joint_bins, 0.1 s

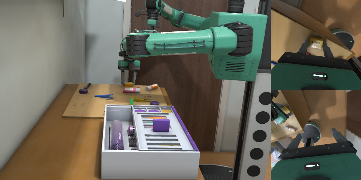R joints 98 57 -77 123 -76 103 -112, 458 -254 242, 0 0 -100, 0 -100 0, 110. L joints 85 9 -96 88 85 -83 17, 555 -65 30, 0 1 -100, -89 -46 -1, 52. Torso joints 564. Base. Camera 338 1508 448, 11 -95 -28, -99 -12 5

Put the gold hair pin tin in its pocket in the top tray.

128 128 128 128 128 128 128 255 128 128 128 128 128 128 128 97 128 128 128 128
